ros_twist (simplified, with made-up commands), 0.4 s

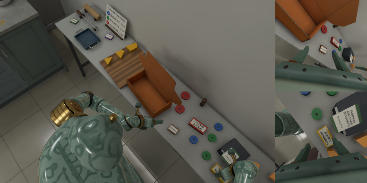R 499 -353 114, 0 11 -99, 95 -31 -4, 74. L 407 75 122, 72 -21 -66, 29 -77 56, 79. Base. Camera 86 -180 1227, 29 37 -88, 78 -63 -1

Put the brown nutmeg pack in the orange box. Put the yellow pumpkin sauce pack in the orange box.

right_twist: {linear: {x: 0.025, y: -0.062, z: -0.058}, angular: {x: -0.57, y: 0.04, z: 0.59}}
right_gripper: {position: 0.074}
left_twist: {linear: {x: 0.021, y: -0.165, z: -0.042}, angular: {x: 1.04, y: -0.10, z: -0.18}}
left_gripper: {position: 0.079}
cmd_vel: {linear: {x: 0.000, y: 0.000}, angular: {z: 0.000}}
